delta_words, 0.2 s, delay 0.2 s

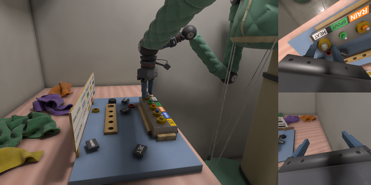R 115 23 1061, -91 37 18, 5 -34 94, 110. L 41 231 691, 0 100 0, -52 0 -86, 48. Camera 322, 0 31 95, 100 -1 0

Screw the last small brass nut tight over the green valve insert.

R right 1 L left 22 up 43 near 5 tipnear 1 ccw 18 tipright 2
